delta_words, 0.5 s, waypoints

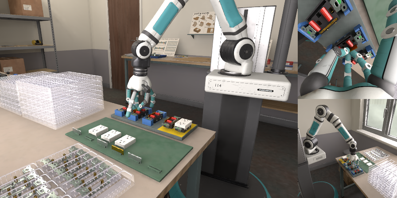R -44 304 826, -6 100 5, -81 -7 58, 5, tips 0 -3 145, 112 -37 129, 8 12 147, -7 12 147, -68 -22 147. Base. Camera 1103, 0 30 95, 100 0 0

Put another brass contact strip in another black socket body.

R right 0 tipaway 0 open 10t500492500i499500500m502503500r498503500l494499500 B500500500
